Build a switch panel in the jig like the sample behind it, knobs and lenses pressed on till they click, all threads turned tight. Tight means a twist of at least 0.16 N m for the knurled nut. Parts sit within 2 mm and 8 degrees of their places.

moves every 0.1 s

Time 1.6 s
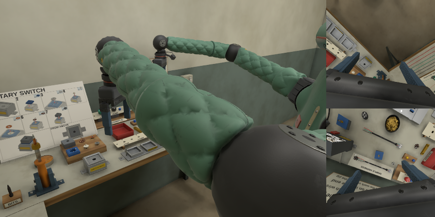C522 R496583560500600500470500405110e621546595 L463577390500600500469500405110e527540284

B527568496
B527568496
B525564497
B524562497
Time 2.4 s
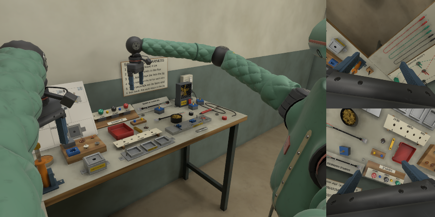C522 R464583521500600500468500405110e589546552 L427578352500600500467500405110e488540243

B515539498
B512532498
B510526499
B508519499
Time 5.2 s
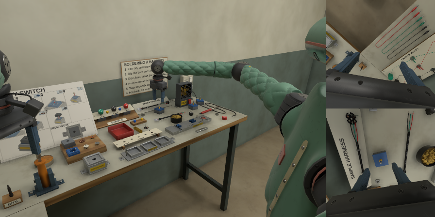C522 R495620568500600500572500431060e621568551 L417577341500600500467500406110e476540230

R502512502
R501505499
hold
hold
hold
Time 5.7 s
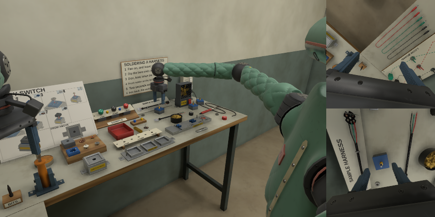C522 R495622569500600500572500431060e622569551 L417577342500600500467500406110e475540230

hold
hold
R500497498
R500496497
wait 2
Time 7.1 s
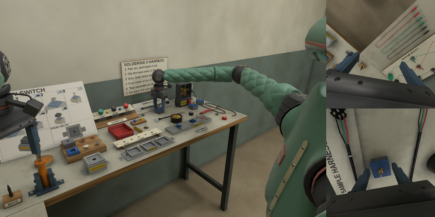C522 R496634568500600500572500431060e622572551 L417577342500600500467500406110e475540230

R501506498
R501502499
hold
hold
R500497499500500500460
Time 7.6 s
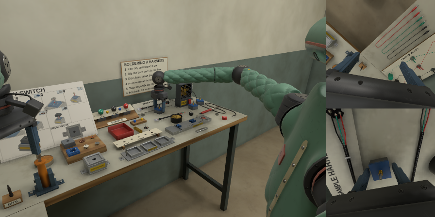C522 R496636568500600500572500431060e622573551 L417577342500600500467500406110e476540230

R500498499500500500460
R500498499501500500460
R501498499501500500460
R501498498500500500490
R501498499500500500490
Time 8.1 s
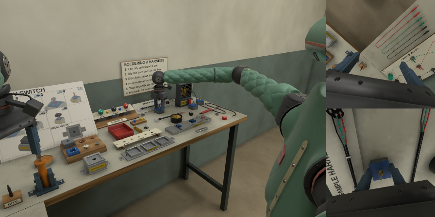C522 R496636568500600500572500431047e622573551 L417577342500600500467500406110e475540230

R500498499500500500490
Re492496499
hold
hold
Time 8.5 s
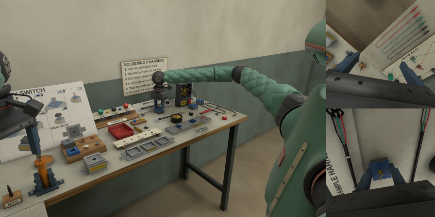C522 R496636568500600500572500431047e621572551 L417578341500600500467500406110e476541230

hold
hold
hold
R501487499
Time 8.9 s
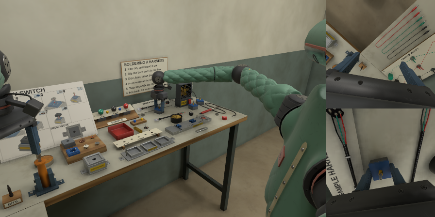C522 R496635568500600500572500431047e621572551 L417577342500600500467500406110e476541230

R501474498
R500459495500501500500
R499453490500502500500
R495459474500502500500e489487498
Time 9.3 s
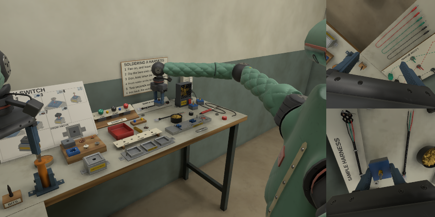C522 R495619565500600500571500430047e622569551 L417577341500600500467500406110e476541230

R491472457500502500500
R488485447500502500500
R488493445500502500500
R489497445500502500500e478493498
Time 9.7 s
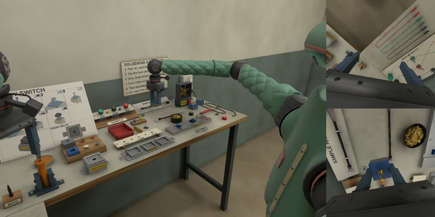C522 R490614546500600500569500428047e617566550 L417577341500600500467500406110e476541230

R489498444500502500500
R489498445499502500500
R488499443499502500500
R488498443500502500500e469492495
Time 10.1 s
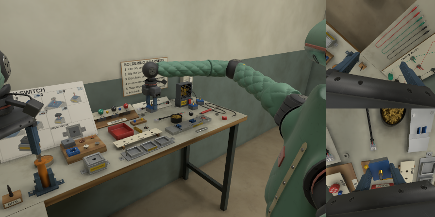C522 R484614520500600500567500425047e609564549 L417577342500600500467500406110e476541230

R488498444500502500500e468490494
R488497443500502500500e466491493
R489498444499502500500e465493492
R489498445499502500500e462493490
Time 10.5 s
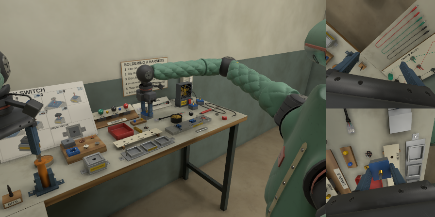C522 R479614497500600500564500423047e597560547 L417577341500600500467500406110e476541230

R489498444500502500500e461492489
R489499444500502500500e459492487
R489498445500502500500
R488498445500502500500
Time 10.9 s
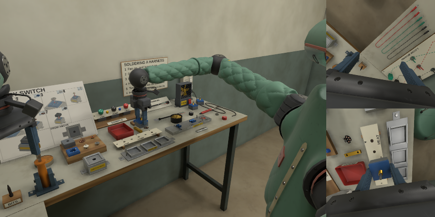C522 R473614473500600501562500421047e582556542 L417577341500600500467500406110e476541230

R488499445500502500500e456495482
R489501447499502501500e458493480
R490504450499502501500
R493512463500502500500
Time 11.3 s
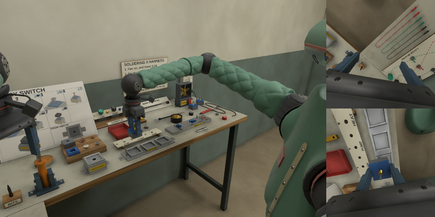C522 R468616451500600500559500419047e566552535 L417577341500600500467500406110e476541230

R496520477
R499519492499501500500
R501514498
R502506501
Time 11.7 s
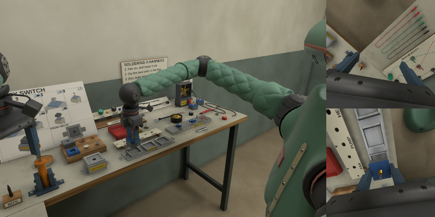C522 R467624447500600500558500419047e560556533 L417577341500600500467500406110e476541230

hold
hold
hold
hold
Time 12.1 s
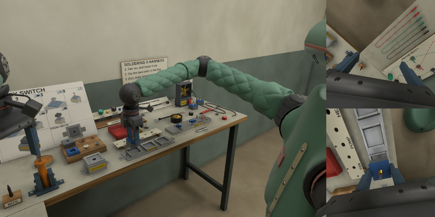C522 R467624447500600500558500419047e560556533 L417577341500600500467500406110e476541230

hold
R502499501
R503499502
R502499502
hold
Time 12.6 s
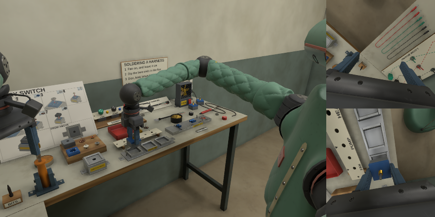C522 R468624448500600500558500419047e561556533 L417577341500600500467500406110e476541230

hold
R501508500e495503498
R500517500
R500518500
R501515500
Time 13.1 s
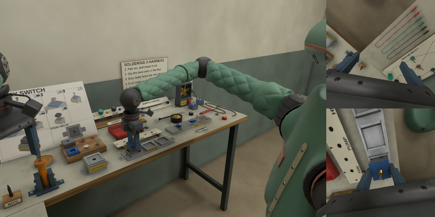C522 R467630448501600500558500419047e560558533 L417577341500600500467500406110e476541230

R502512500
R501509501
R501505501
hold
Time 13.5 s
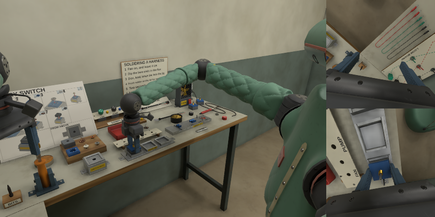C522 R467634448500600500558500419047e559561533 L417577341500600500467500406110e476541230

hold
R501499500500500500511
hold
hold
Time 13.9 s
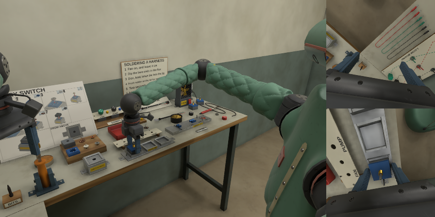C522 R467634448500600500558500419058e559561533 L417577341500600500467500406110e476541230

hold
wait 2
R501487500
R502476501
R506466507500505500500e507485501
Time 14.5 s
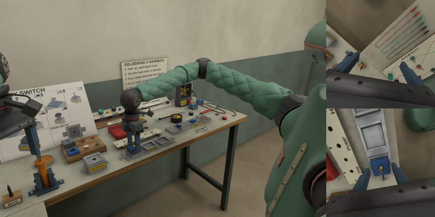C522 R468628448500600500558500418058e560559533 L417577341500600500467500406110e476541230

R511463516500511500500
R519471530500515500500
R527485542500516500500
R530495547500515500500e544506520
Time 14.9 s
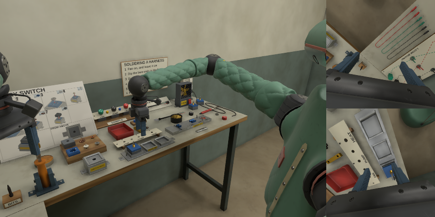C522 R476618462500600500539500408058e573555539 L417577341500600500467500406110e476541230

R530497548500515500500e545505518
R530498547500516500500
R530498545501516500500
R529498545501515500500
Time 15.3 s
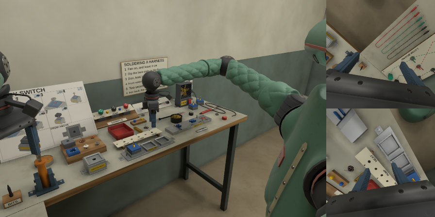C522 R489618481499600500517500401058e595558546 L417577341500600500467500406110e476541230

R529497546500515500500e542510509
R530498548500516499500e543511508
R530498546500516499500e541511506
R530498546500515500500e540512504
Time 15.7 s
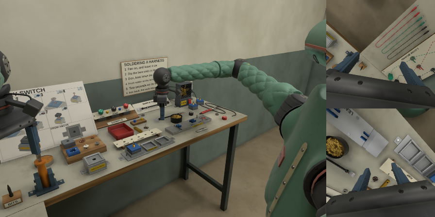C522 R500618499500600500496500400058e616563550 L417577341500600500467500406110e476541230

R529497546501515500500
R529497544501515500500
R529498545500516500500
R529498545500516500500
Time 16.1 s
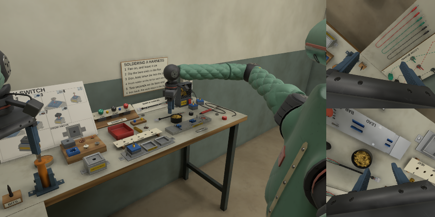C522 R514617522500600499471499404058e636570550 L417577342500600500467500406110e475541230

R530498547500516500500
R530497546501515500500
R529497545501515499500
R529497545500516499500
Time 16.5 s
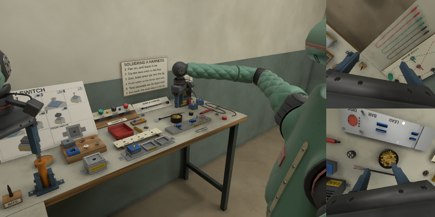C522 R527617542500600500450500414058e651576548 L417577341500600500467500406110e475541230

R529497546500516500503
R530498546501515500500
R530498544501515500500
R529497544501516500500
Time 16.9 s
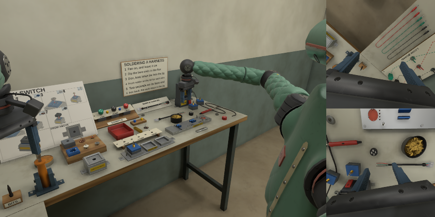C522 R540617561500600500431499427061e663580545 L417577342500600500467500406110e475541230

R529497545500516500500e513507496
R529498545500515500500e511509497 Le496503505
R528500543501514500500
R522504535501513500500
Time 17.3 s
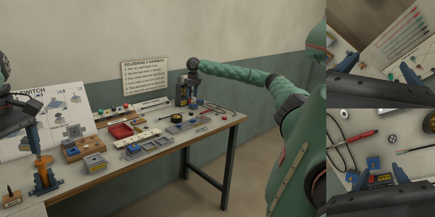C522 R552617580500600500417499444061e670584543 L417577342500600500467500406110e475541231

R517511524500510499500
R508512510501505500500
R502511502501502500500
R500505499
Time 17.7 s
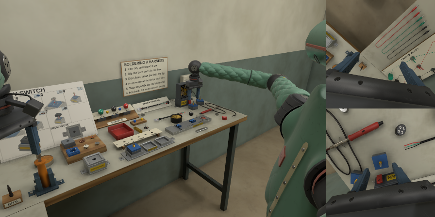C522 R554623585500600500413500450061e673585542 L417577341500600500467500406110e475541230

hold
hold
hold
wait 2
R500497497
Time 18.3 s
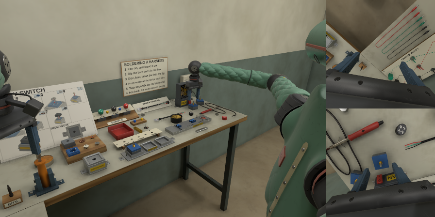C522 R554623585500600500413500450061e673585542 L417577342500600500467500406110e475541231

R499497497
hold
hold
hold
R502505499
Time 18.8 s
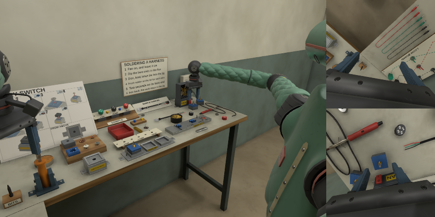C522 R554623584500600500413500450061e672585542 L417577342500600500467500406110e475541231

R502513499
R502518499
R501519499
R501518499
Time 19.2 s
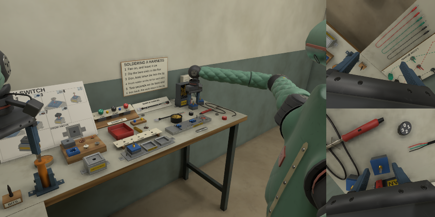C522 R554631584500600500413500450061e674585542 L417577342500600500467500406110e475541231

R501515499
R501510499
R501505499
R501501499
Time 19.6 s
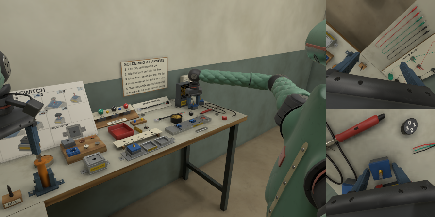C522 R555636584500600500413500450061e674585542 L417577342500600500467500406110e475541230

hold
R500498499500500500460
R500498499500500500460
R500498499500500500460
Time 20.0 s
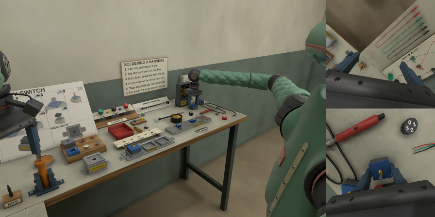C522 R554636584500600500413500450047e674585542 L417577342500600500467500406110e475541230

R501498499500500500460
R501498499500500500490
R501498499500500500490
R500498498500500500490
hold
R501498499
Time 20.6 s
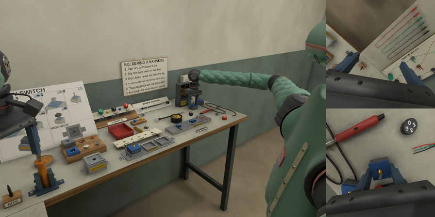C522 R554636584500600500413500450047e674585542 L417577342500600500467500406110e475541231

hold
hold
hold
R500487499
R500475498
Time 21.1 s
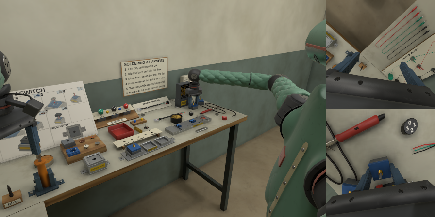C522 R555634585500600500413500450047e674585542 L417577342500600500467500406110e475541231

R499461496
R497453492
R489459478500499500500
R481472463500498500500
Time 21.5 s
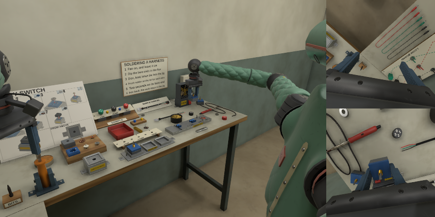C522 R552618580500600500414500450047e672583543 L417577341500600500467500406110e475541230

R475484454
R474492452500499500500
R474497451
R475498451500499500500
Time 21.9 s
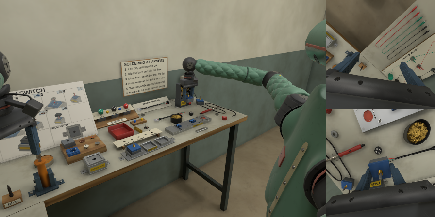C522 R541614561500600500414500448047e665580545 L417577342500600500467500406110e475541231

R474498450
R474498450499499500500
R474498450499499500500e468486507 Le497501504
R474498451
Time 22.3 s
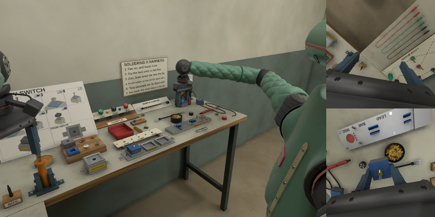C522 R530615541501600500415501447047e655577548 L417577341500600500467500406110e475541231

R471497446500499501500
R472497448500498500500
R474499450
R474498451500499501500e457484503
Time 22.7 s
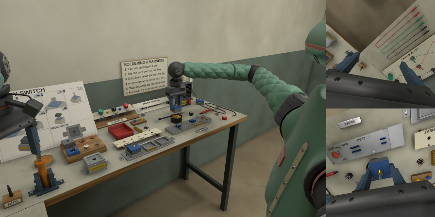C522 R518614520501600500416501446047e640571550 L417577341500600500467500406110e475541231

R475498452500499501500e455482501
R475497451e453483500
R474498451500499500500e449483498
R474498451e448483496
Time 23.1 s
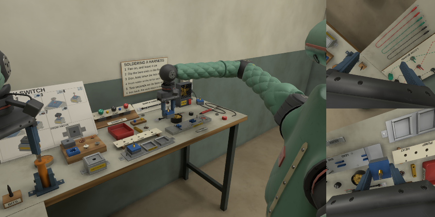C522 R508614502500600500417500445047e622564550 L417577342500600500467500406110e475541231

R474498451499499500500e448485494
R474498450499498500500e446486492
R474498451e444488489
R475499452500499501500e446488487
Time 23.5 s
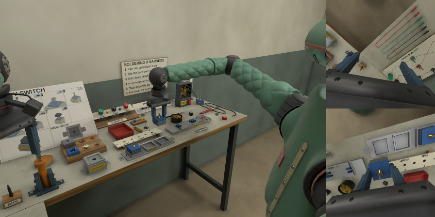C522 R494614479501600500418500443047e601557547 L417577341500600500467500406110e475541230

R475501452e447488485
R477503456500499501500
R483512468500499500500
R491520482
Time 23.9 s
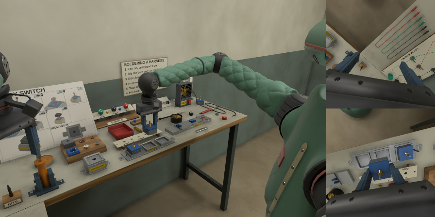C522 R484617461500600501419500442047e582553541 L417577341500600500467500406110e475541230

R497519493
R501513499
R502507500
hold
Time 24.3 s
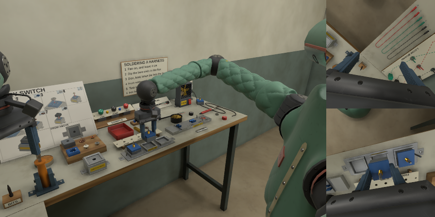C522 R484624459500600500419500442047e579556541 L417577341500600500467500406110e476541230

hold
hold
hold
hold
R502499502
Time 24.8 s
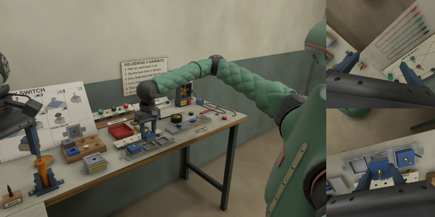C522 R483624459500600500419500442047e579556541 L417577341500600500467500406110e475541230

hold
hold
hold
R500508499
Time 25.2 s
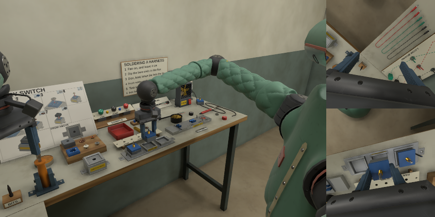C522 R484624459500600500419500442047e579557541 L417577341500600500467500406110e475541230

R500517499e493507499
R501518500e492507498
R501515500e495507500
R501512500
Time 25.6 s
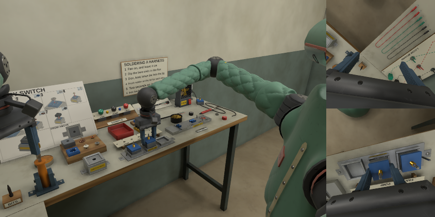C522 R483632459500600500419500442047e578559541 L417577341500600500467500406110e475541230

R502510500
R501504499
hold
hold
